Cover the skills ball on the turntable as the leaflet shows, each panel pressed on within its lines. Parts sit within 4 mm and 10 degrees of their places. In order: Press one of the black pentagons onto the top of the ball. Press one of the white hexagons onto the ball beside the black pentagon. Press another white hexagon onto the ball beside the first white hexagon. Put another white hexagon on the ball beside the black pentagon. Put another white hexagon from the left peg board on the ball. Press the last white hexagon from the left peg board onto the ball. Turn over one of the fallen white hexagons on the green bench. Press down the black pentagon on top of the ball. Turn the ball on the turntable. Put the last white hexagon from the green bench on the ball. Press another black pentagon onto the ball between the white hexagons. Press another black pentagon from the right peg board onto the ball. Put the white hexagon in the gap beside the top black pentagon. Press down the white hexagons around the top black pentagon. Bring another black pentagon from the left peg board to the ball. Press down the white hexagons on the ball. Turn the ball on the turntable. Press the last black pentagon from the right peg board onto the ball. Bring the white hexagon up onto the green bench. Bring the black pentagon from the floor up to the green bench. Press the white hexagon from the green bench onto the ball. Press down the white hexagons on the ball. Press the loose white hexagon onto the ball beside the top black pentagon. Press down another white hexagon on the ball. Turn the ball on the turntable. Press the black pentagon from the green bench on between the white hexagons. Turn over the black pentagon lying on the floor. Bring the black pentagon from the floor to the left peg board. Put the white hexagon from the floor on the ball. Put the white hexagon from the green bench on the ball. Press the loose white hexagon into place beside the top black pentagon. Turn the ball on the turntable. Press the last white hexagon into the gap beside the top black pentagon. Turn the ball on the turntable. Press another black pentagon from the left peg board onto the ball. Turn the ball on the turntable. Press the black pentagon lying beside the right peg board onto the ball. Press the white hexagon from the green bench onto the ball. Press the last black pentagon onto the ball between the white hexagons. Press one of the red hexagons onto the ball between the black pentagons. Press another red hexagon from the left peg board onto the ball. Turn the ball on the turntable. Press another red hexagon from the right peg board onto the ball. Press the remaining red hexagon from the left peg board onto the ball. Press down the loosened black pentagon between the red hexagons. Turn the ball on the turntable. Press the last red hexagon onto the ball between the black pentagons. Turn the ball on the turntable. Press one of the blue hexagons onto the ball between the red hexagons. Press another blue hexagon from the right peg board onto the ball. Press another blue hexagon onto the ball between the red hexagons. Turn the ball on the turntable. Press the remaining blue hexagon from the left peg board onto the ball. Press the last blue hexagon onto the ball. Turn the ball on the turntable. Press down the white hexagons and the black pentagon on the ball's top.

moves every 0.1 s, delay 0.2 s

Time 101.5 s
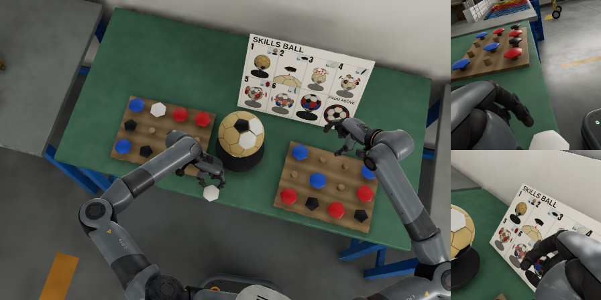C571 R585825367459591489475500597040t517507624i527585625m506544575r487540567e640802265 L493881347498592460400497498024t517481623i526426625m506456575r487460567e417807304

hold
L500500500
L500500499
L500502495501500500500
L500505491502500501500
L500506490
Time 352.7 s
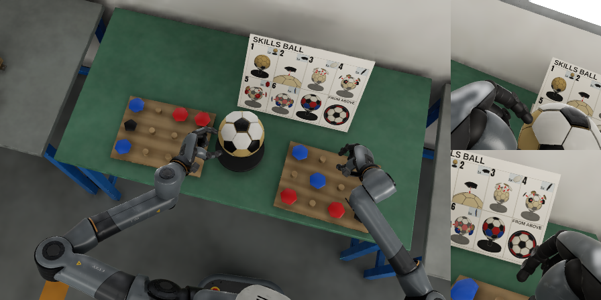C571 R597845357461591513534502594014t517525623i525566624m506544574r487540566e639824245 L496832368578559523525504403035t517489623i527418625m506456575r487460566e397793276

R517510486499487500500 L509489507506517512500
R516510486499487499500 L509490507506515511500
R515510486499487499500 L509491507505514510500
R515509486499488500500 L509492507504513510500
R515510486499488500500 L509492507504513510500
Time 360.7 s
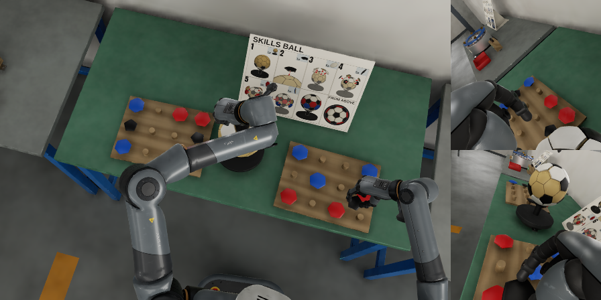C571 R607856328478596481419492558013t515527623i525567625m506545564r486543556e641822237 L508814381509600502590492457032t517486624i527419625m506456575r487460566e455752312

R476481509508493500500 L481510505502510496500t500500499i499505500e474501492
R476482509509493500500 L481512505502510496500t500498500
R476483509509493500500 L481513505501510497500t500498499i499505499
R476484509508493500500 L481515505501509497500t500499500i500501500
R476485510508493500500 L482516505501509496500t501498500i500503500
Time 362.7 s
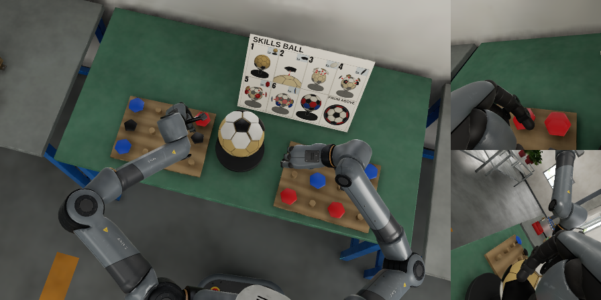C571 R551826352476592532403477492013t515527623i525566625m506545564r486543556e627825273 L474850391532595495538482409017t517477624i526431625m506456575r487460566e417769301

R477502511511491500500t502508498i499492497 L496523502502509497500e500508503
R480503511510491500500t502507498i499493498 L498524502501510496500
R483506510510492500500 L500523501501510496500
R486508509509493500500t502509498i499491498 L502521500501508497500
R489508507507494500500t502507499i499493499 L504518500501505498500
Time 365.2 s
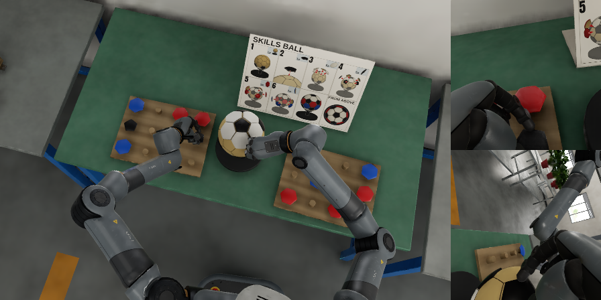C571 R526836365471585544407486466013t516526623i525566624m506545564r486543556e610827288 L478879392540591490510484402014t517475624i525433624m506456575r487460566e420785307

R500500501 L499501500t501495499i500504499m500500501r500500501
Lt501488497i499511497m500500497r500500497
Lt500490498i499509498
Lt500492499i499507499m500500497r500500497
Lt500491498i499508498m500500497r500500497
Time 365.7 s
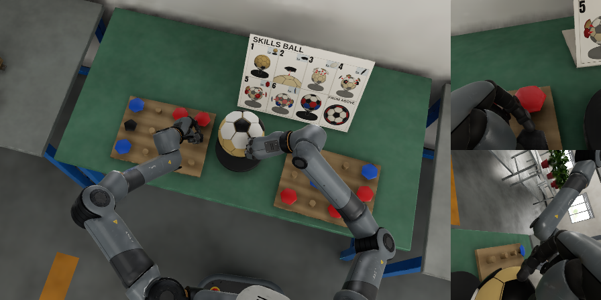C571 R526836365471585544407486466013t516526623i525567625m506545564r486543556e609827288 L478879392540591490510484402011t517473623i525434625m506456573r487460565e419785307

Lt501490498i499509497m500500497r500500497
Lt501491498m500500497r500500497
Li500508498m500500497r500500497
Lm500500497
R500500500 Lm500500497r500499497
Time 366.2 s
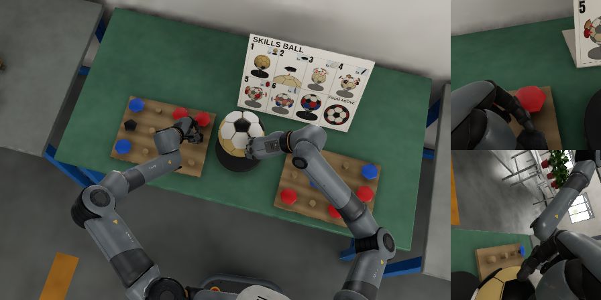C571 R526836365471585544407486466013t516527623i525567625m506545564r486543556e609827288 L478879392540591490510484402011t517473623i525434625m506456568r487460561e420785307

R500501500501500501500
Lt501492498i500507498m500499498
R499501501t501509498i499491498 Lt500493498i499506498m500499498r500499499
R498502502 Lt500494498r500498499
Rt501510498i499490498 Lt500494499i499505499r500499500
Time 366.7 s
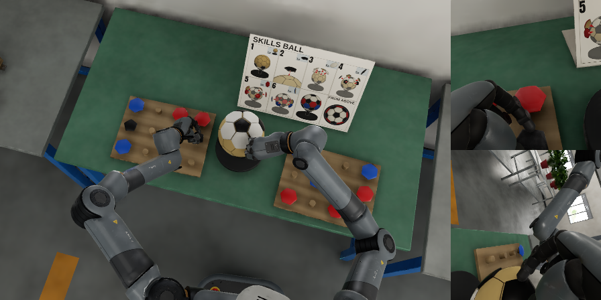C571 R526837365470585544407486465013t516527623i525567625m506545564r486543556e610828288 L478879392540591490510484402011t517473623i525434625m506456565r487459557e419785307

R498502503t502512497i499489497 Lt501492498i500508497
R498503503t502513497i499487496 Lt501489498i499511497
R498503503t502515496i499486495
Ri499485495 Lt501487496i499512496
Ri499486495 Lt502488497
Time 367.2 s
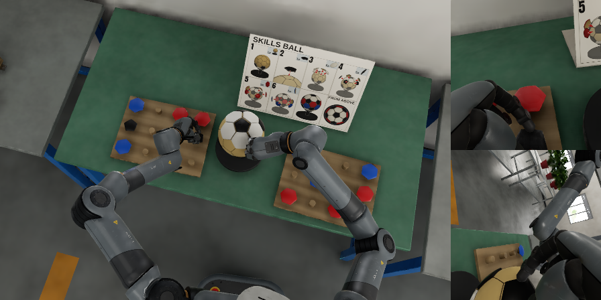C571 R525837365470585544407486465013t516526623i525566625m506545564r486543556e609827288 L478879392540591490510485402011t516472623i525434625m506455563r486458557e420785307

Lt501490497i499510497
Lt502491498i499508498r500499499
R499502502t502516495i499485495
R500501501t502517495i499484495
Lt501492498
R500500500 Lt501492498
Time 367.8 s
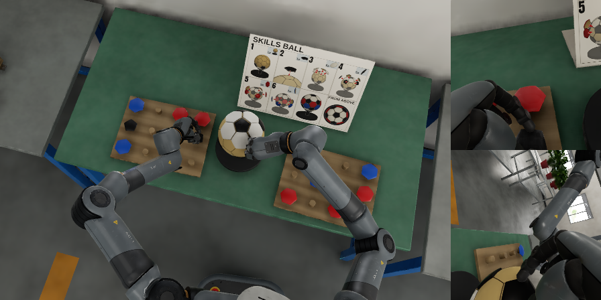C571 R525837365470585544407486466013t516526623i525566624m506545564r486543556e609828288 L478879392540591490510485402011t516472623i525434625m506455563r486457556e419785307

R500500499 Li499507498
Rt503514497i499487496
Rt503508499i500492498 Lt501492498
Rt503506499i500494498
hold
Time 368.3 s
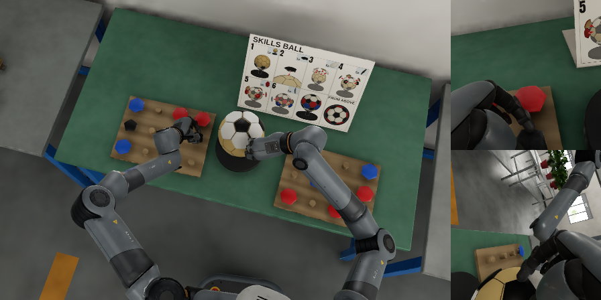C571 R525837365470585544407485465012t515527623i525566625m506545564r486543556e610828288 L478879392540591490510484402011t517472623i525434625m506455563r486457556e419785307

Ri500495499r500500501
R500500500i499494499
hold
R501500500
hold
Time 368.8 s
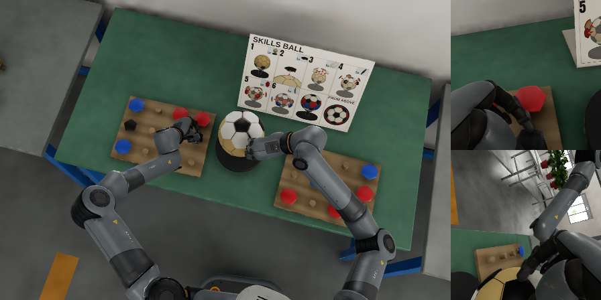C571 R525837365470585544407486465013t516527623i525567625m506545564r486543557e610828288 L478879392540591490510484402011t517473623i525434625m506455563r486457556e419785307

R500500500
Rt501505499i500495498
Rm500500501
Rt501504499r500500501
Rt501506499i499494499
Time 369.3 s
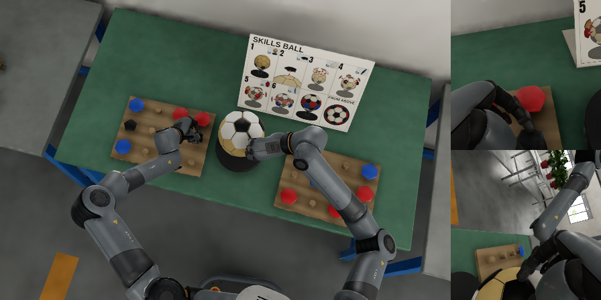C571 R526836365470585544407486465013t516527623i525567625m506545564r486543557e610828288 L478879392540591490510484402011t517473623i525434625m506455563r486457556e419785307

R499500501i499493499
R499501502m500500499r500500499
R499501502
hold
hold
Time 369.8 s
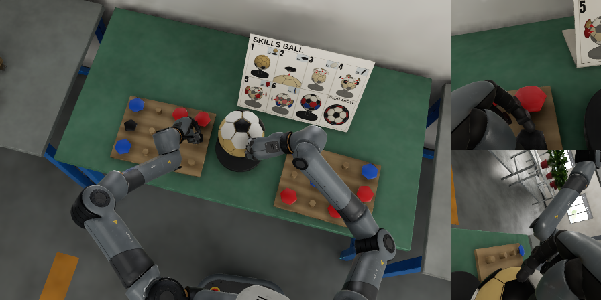C571 R526837365470585544407486465013t516527623i525566625m506545564r486543557e610828288 L478879392540591490510484402011t517473623i525434625m506455563r486457556e419785307

Rt501505499i500495498m500500501r500500501 Lt501491498i499508498
R499501501t501502499i500498499m500499505r500499504
R499501502t501499500i500501500m500500506r500497507
Rt500498500i500502500m500499508r500499506
Rm500500507r500500506
R499502502t500498500r500500504 Lt501492498i499507498
R498502503t500498501i500502501 Lt501493498i500506498
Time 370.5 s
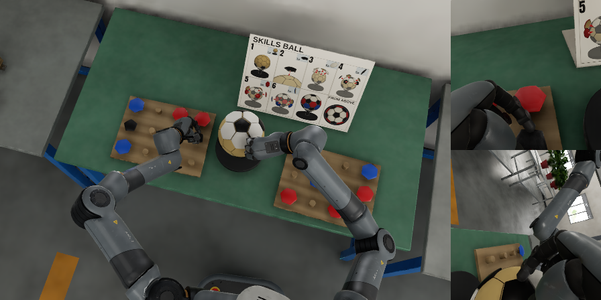C571 R525837365470585544407486465014t517526623i525567625m506544571r487541563e610828288 L478879392540591490510484402011t516472623i525434625m506455563r486457556e419785307

R498502503t500498501m500500501
Rt500498501
Lt501491498i499509497
Ri500503500 Lt502487497i499513496
Ri500504501 Lt502486497i499514496
R499503503500501500500t499498500 Lt502485496
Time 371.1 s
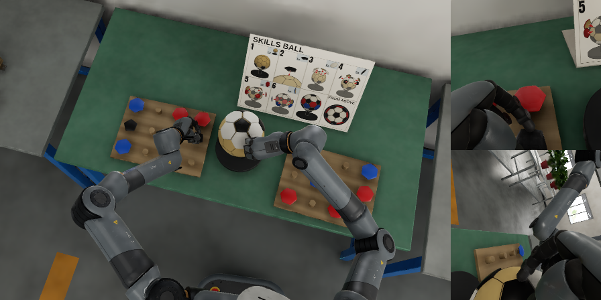C571 R525836365470585544407486465014t517525624i525567625m506544575r487540567e609827288 L478879392540591490510485402011t516472623i525434625m506455563r486457556e419785307

Lt502486496
Lt502488497i499512496
Rt499500500 Lt502492498i499509497
R499502502 Lt502493498i500507498
R500501500i500502501 Lt502494498i500506498
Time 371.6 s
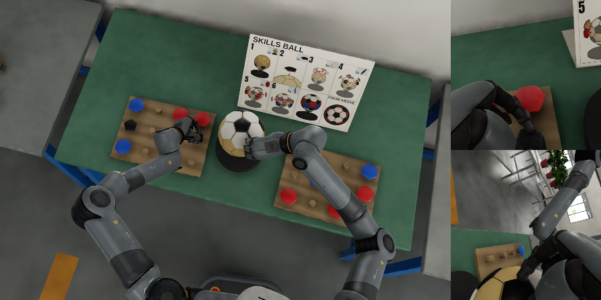C571 R525836365471585545407486466016t517524624i525568625m506544575r487540567e609828288 L478879392540591490510485402010t516472623i525434625m506455563r486457556e419785307

R501500499t499501500i500502500
R501500498 Lt501491498i499509498
Rt500501500 Lt501486496i499512496
Ri500499500 Lt502483496i499515495
Ri500498500 Lt502484496i499514495
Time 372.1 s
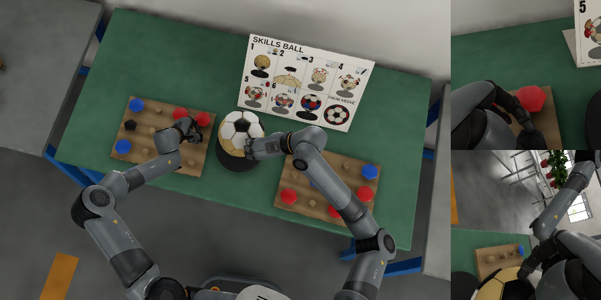C571 R526836365471585544407486466016t516524624i526569625m506544575r487540567e610828288 L478879392540591490510484402011t517473623i525434624m506455563r486457556e419785307

Lt502485496
R501499500t501498500i500501500 L500500500t502486496i499512496
R502498498 L500498500t502488497i499511497
R502498496 L500496501t502484495i499514495
R502498496 L500495501t503483495i499515495
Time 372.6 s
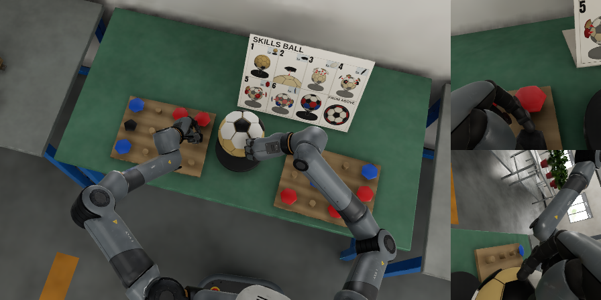C571 R526836364471585545407486466016t517524624i525569625m506544575r487540567e610828287 L478879392540591490510484402011t516472623i525434625m506455563r486457556e419785307

R503498497 L501494500
R504497496e506496498 L501493500
R505497494499500500500t500496500i501504500 L501491500
R506496493498501500500t500490500i501510500 L500489500
R508495492497502500500t500485500i502515500 L500485500501502501500
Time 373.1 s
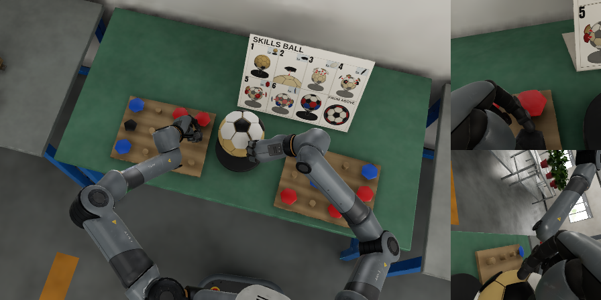C571 R528835362471585545407486466018t517523624i526570625m506544575r487540567e612827286 L478876392540591490510484402010t515472623i525434625m506455563r486457556e419783306

R509495492497503500500 L501482500502504501500
R510495492496503500500 L502480498503505501500
R511495493495503499500 L502478497505507502500
R510496494495503499500 L503478496506509502500
R510496495495504500500 L503479496507511502500e495488492
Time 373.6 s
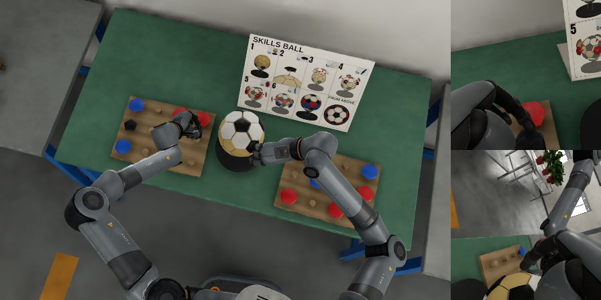C571 R533832358473587541406484472040t517508624i527585625m506544575r487540567e616827283 L479867392538592491504489401010t515472623i525434625m506455563r486457556e418778304

R511496495494504500500 L503480495507512502500
R512497494494504500500 L504481495507512502500
R512497494495504500500 L504482494507511503500
R512497495495504500500 L504482493507511502500
R512497496494504500500 L504482492507511502500
